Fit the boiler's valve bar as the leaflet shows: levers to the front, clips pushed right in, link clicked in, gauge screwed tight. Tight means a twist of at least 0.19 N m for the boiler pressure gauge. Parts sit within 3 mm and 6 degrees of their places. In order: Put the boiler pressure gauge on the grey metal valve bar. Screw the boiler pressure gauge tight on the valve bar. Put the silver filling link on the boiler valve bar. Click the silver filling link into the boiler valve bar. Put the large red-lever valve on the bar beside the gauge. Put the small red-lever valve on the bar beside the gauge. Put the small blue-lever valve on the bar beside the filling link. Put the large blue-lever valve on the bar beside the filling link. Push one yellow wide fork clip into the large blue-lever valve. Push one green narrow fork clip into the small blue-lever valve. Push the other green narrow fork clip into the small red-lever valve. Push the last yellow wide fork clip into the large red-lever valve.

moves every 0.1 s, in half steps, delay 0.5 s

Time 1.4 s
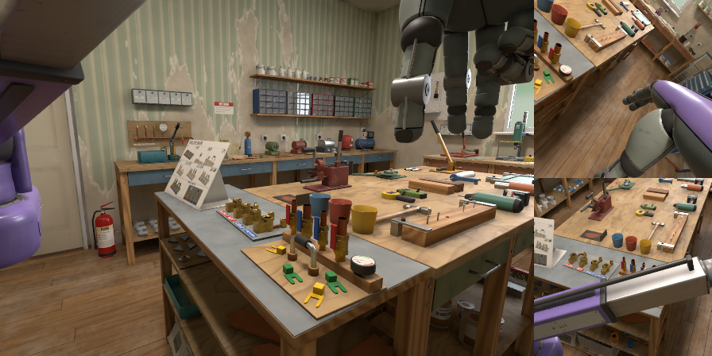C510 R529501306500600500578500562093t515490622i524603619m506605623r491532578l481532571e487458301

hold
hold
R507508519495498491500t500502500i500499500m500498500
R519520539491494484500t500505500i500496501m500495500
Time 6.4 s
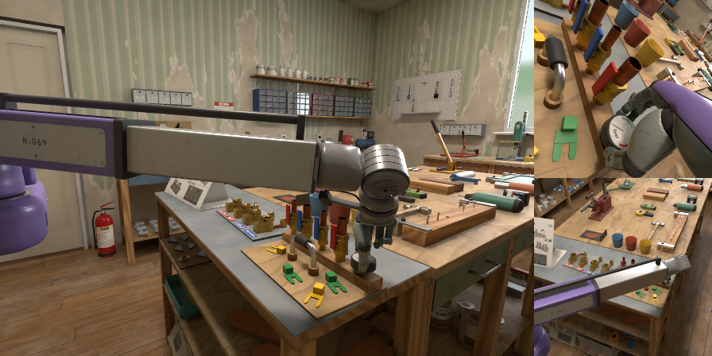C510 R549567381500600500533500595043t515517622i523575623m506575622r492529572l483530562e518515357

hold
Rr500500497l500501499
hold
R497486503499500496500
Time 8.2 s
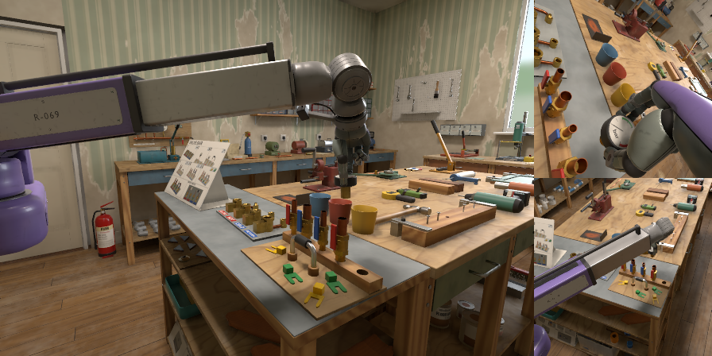C510 R541531414506600499534499594043t515517622i524575623m506575622r492528564l483531556e508485386

R445520618
R442520617501500502500
R437522614
R434522611501502502500
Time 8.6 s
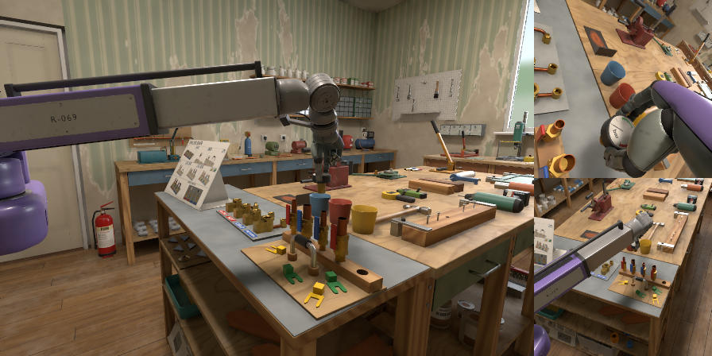C510 R532536440502600499534500594043t515517622i524575623m506575622r492528564l483531556e500488409

R430522610
R427524606
R425526607
R426530603502502499500
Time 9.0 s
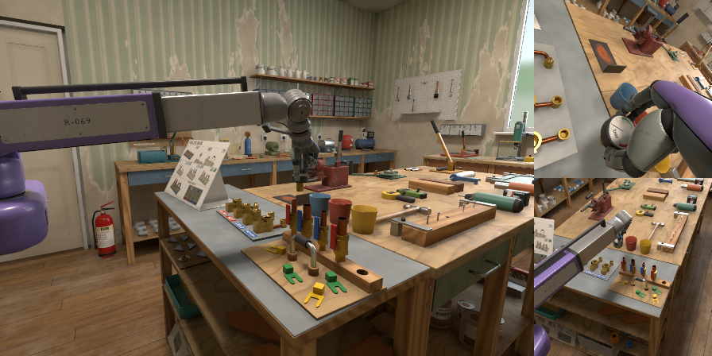C510 R520541465501600499535501594043t515517622i524575623m506575622r492528564l483531556e490492430

R423538599
R428542586
R441542565
R461530539
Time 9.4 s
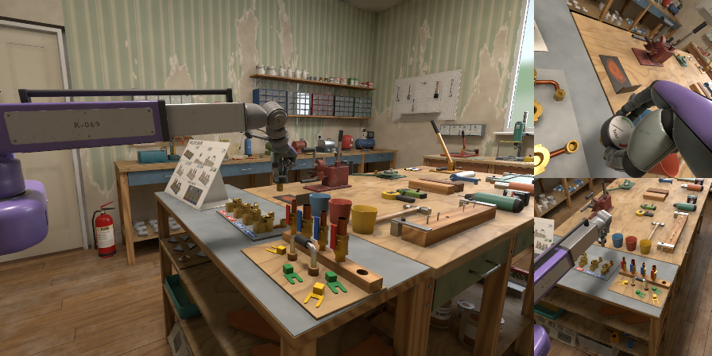C510 R507546486500600499536501593043t515517622i524575623m506575622r492528564l483531556e477497449

R481514515
hold
hold
hold
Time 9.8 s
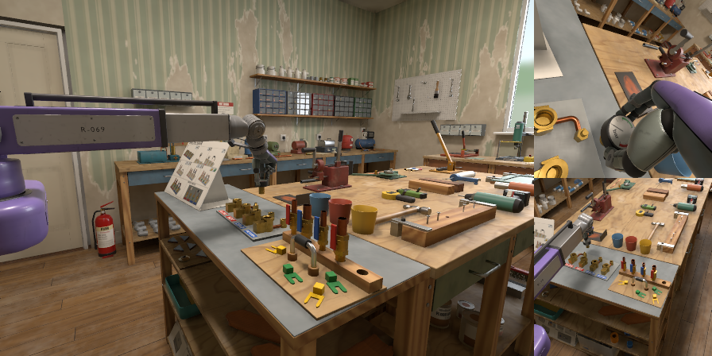C510 R492554505500600499536501593043t515517622i524575623m506575622r492528564l483531556e464505464

hold
R501498498
hold
R501496498
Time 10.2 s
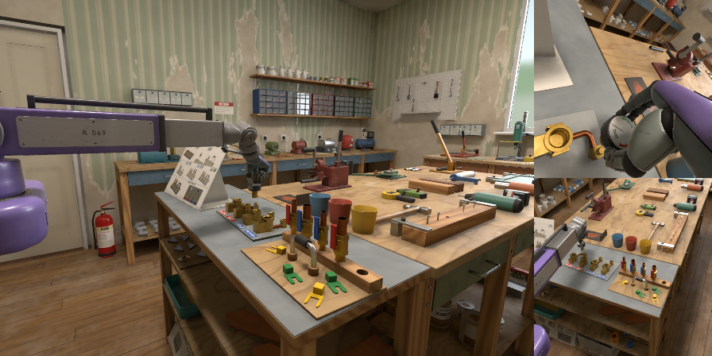C510 R488558509500600499536500593043t515517622i524575623m506575622r492528564l483531556e462507466

hold
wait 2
R502506485501500502500
R503514474
R503520479499500502500
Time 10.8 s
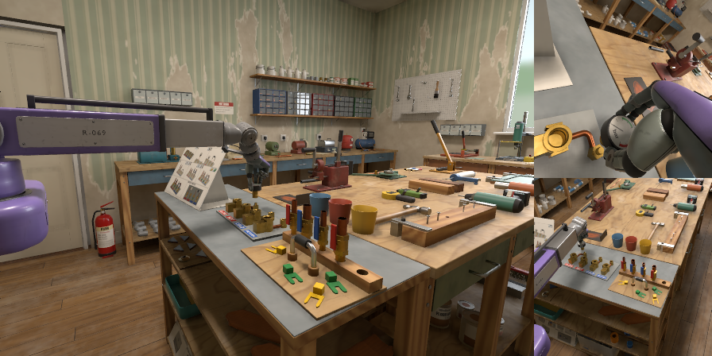C510 R488557509500600500536500593043t515517622i524575623m506575622r492528564l483531556e462507466

R501522489
R501520496500504500500
R499512498500512500500
R499504498500546500500
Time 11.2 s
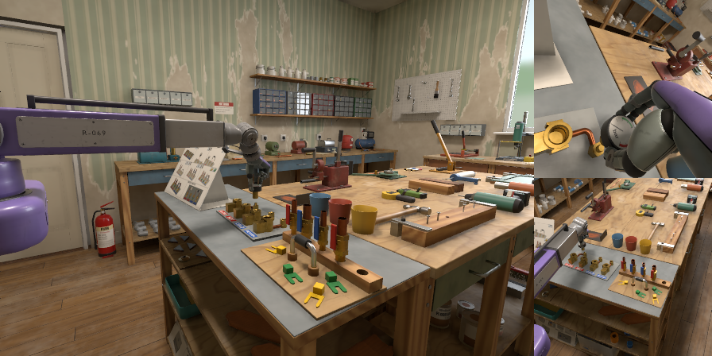C510 R489559507499600500536501593043t515517622i524575623m506575622r492528564l483531556e463508464

R499504496498582501500
R499504496498602501500
R501502496499602498500
R501502496499582498500
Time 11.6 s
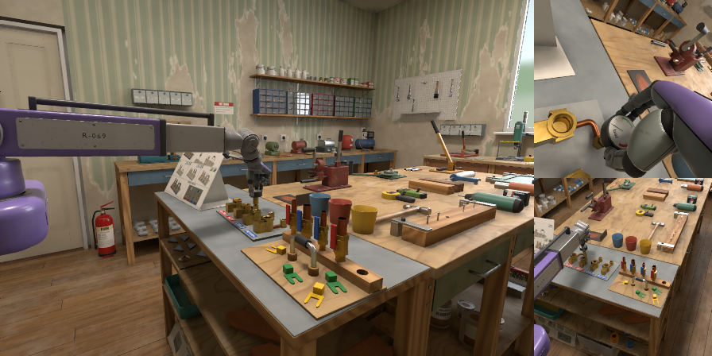C510 R489563506499600499540501592043t515517622i524574623m506575622r492528564l483531556e462511464

R499502496498556499500
R499502496498530499500
hold
hold
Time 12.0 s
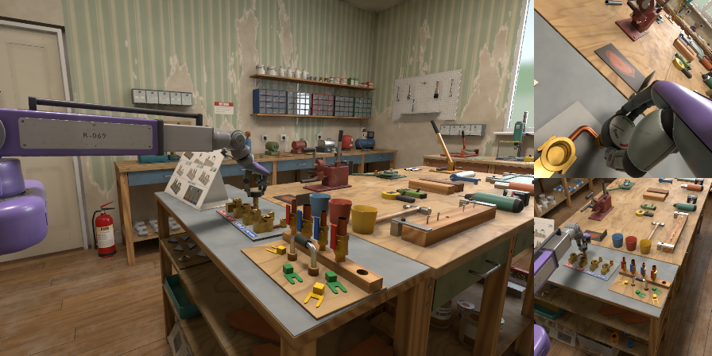C510 R489563506498600501591501542043t515518622i524575623m507576622r492528564l483531556e450511471

hold
Rt501511498i499495499m500494499
R499500496501500502500t500499500i501500500m501500500r500500499
Ri500501500m500501500r500500499
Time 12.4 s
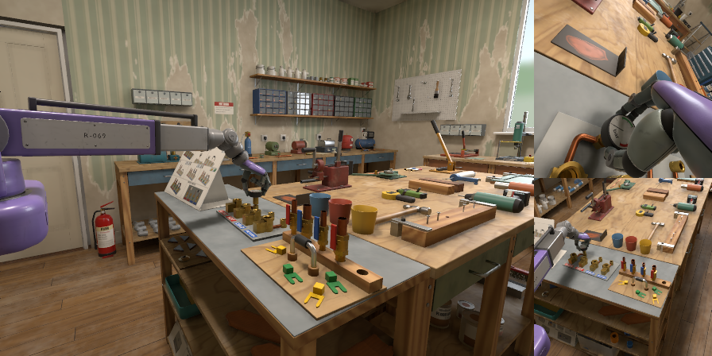C510 R489563506499600500597501525043t515518622i524575623m507576622r492528564l483531556e447511476

Rr499500500
R499500498t500499500i499501500m499501500r499500500
R499498498500496500500m500501500r501500500
R502498499499476498500t500495500i500505500m500505500r500500501
R504498499499456498500t500493500i500509500m500508500r500501505l500500506
R507496502501446498500t500493500i500509500m500507500r499501505l500499507
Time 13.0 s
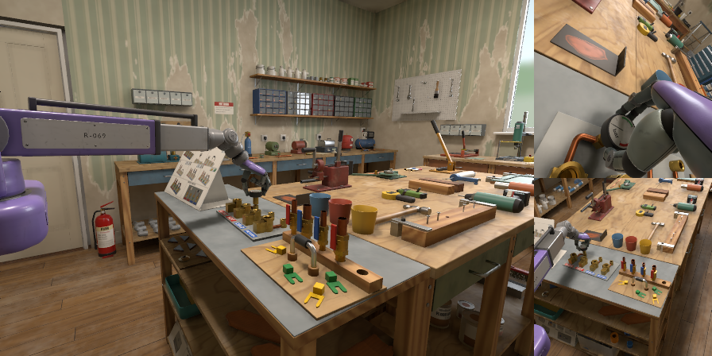C510 R489563506499600500597501525047t515516622i524577623m507578623r492528564l483531556e447511476

R508494508501446498500t500497500r499503507l499500506
R504496530502464499500r499502506l500501507
R503498551r500502506l500501506
R519498555r500501503l500501506
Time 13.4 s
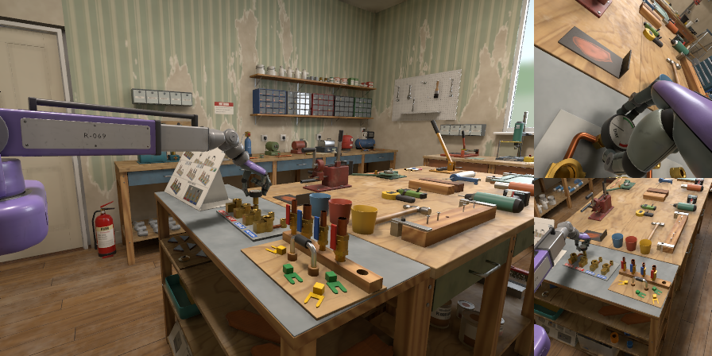C510 R490563506499600500591501540056t515511622i524582623m507583623r492528567l483531558e448511473

R543498544r500500502l500501502
R558498516t496505499r500500501l500501502
R560498486t493505499
R545498453t489504500
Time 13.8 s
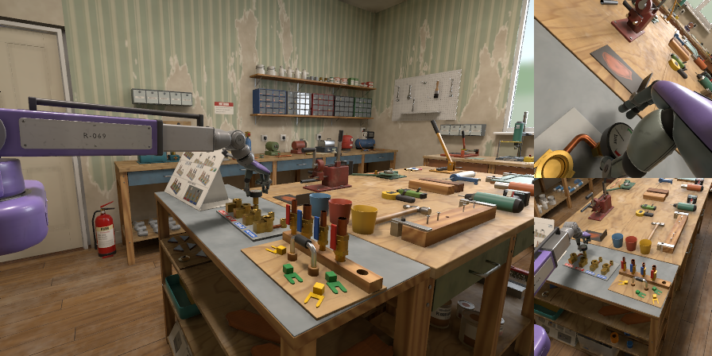C510 R490563512500600500578500562068t516504622i524587623m507586623r491531576l482531567e453511474

R522500434t487498500l500500501
R484502434t486490500
R456502452t492485500
R441500481t498485500
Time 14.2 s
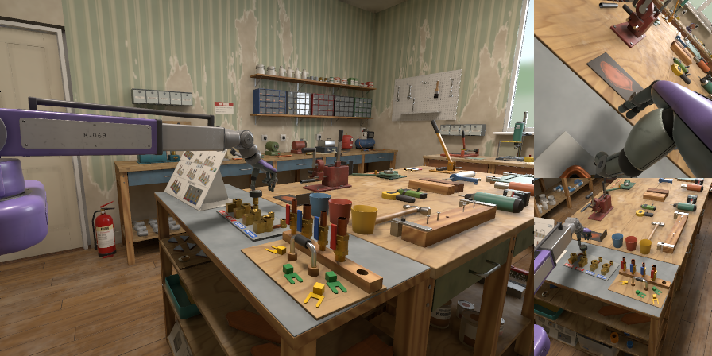C510 R501563516500600500579500562057t524515621i524587623m507586623r492531578l482532570e462511480

R440500510t502491500
R458500538t504496501
R483498554t506501501
R514498554t506504501
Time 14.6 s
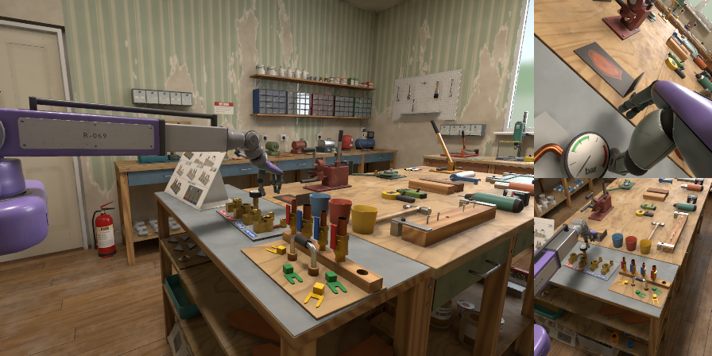C510 R499563506500600500578500562060t508512621i524587623m507586623r492531578l482532570e461511469

R540500543t505507500
R560500515t501509499
R564498485t496508499
R548498454t491506499
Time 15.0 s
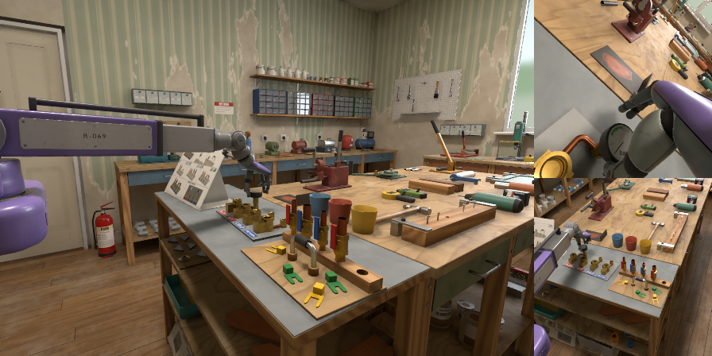C510 R491563512500600500578500562071t511501622i524587623m507586623r492531578l482532570e453512474

R522500434t489500500
R486502433t487491501
R457504447t489483502
R440504479t495480502
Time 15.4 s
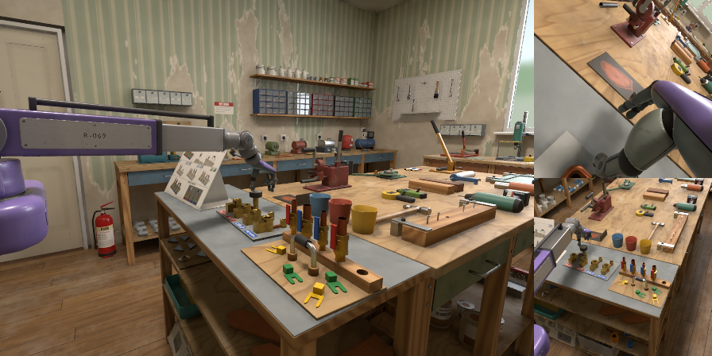C510 R500563517499600500579500562061t526512621i524587623m507586623r492531578l482532570e462512480

R439500510t501484500
R456498539t504491500
R481498553t506496500
R514500552t505502501
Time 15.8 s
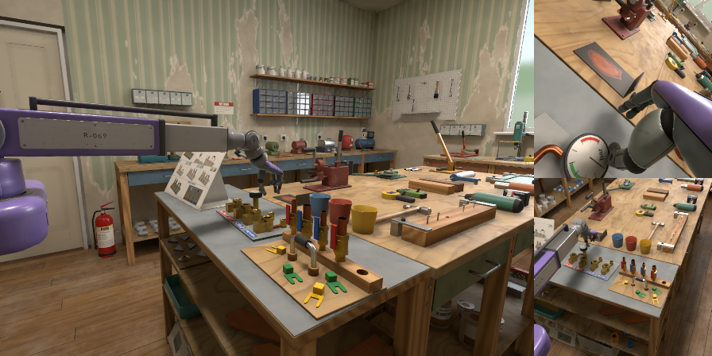C510 R500563506500600500578500562055t509517621i524587623m507586623r492531578l482532570e461512469

R540500541t505505500
R558500516t502508500
R562500483t497509499
R547498452t491508499
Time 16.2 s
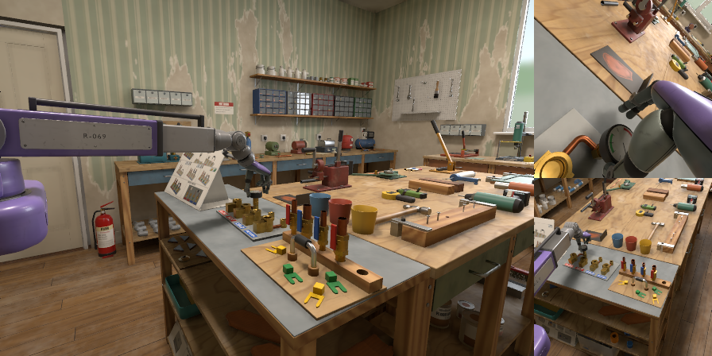C510 R491564512500600500578500562073t510500621i524587623m507586623r492531578l482532570e453512474

R525500431t489503500
R490502430t487492501
R456504445t485484501
R439504479t492480501
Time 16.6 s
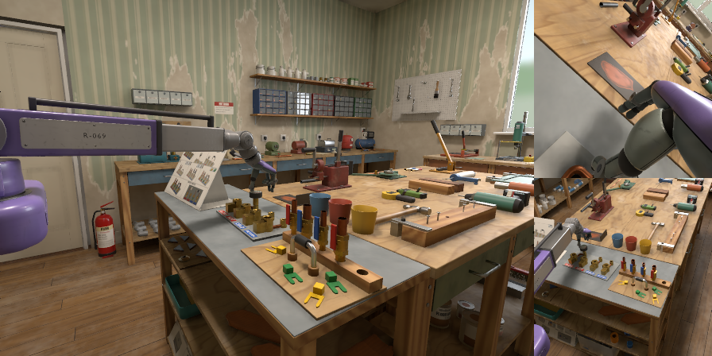C510 R499564518499600500579500562065t528507621i524587623m507586623r492531578l482532570e462512480

R437502511t498484500
R456500539t504490500
R481500553t507497500
R514500552t507501500
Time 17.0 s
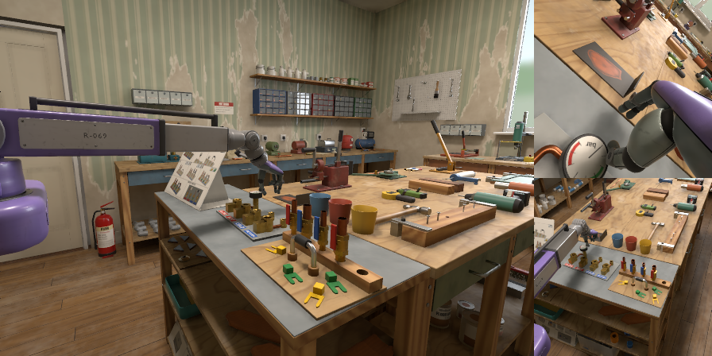C510 R500563506499600500579500562053t510519620i524587623m507586623r492531578l482532570e461512469

R540500543t507504500
R560500515
R562500483t497504500
R545498453t491503500
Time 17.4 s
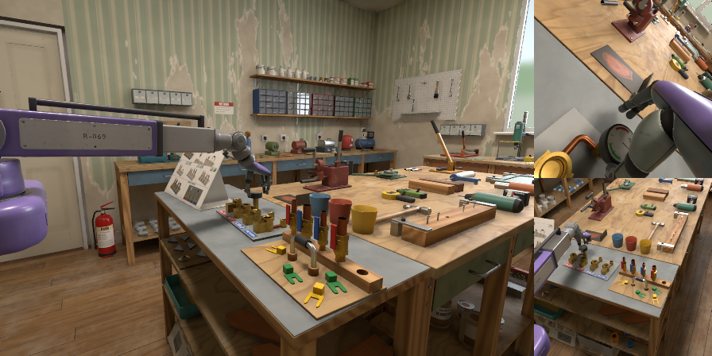C510 R491564513500600500578500562073t511499620i524587623m507586623r492531578l482532570e453512474

R523500432t484500500
R489502428t479492500
R459506441t480481500
R438508477t490477499
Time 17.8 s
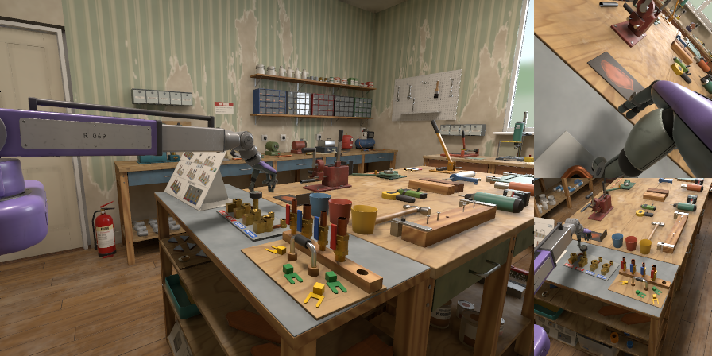C510 R500564518499600500579500562068t529504620i524587623m507586623r492531578l482532570e462512480

R439502510t498486498
R458500536t501493499
R482500550t506504503
R514500552t507508504
